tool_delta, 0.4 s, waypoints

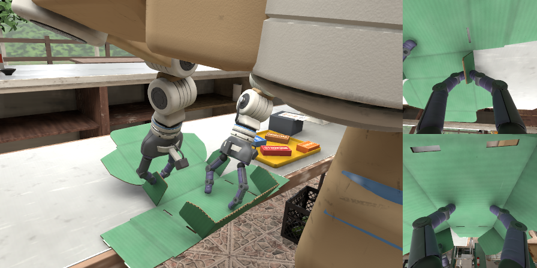R 57 365 610, -34 90 -27, 64 0 -77, 67, tips 0 -36 145, 0 47 146. L -94 313 586, -19 92 34, -79 6 -61, 0, tips 0 6 146, 0 -9 146. Base. Camera 1183, 1 32 95, 100 -4 0

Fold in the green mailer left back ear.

R506500506500501501454t500510499i500473497 L539499503509489499500t500492497i500511495 B500500500
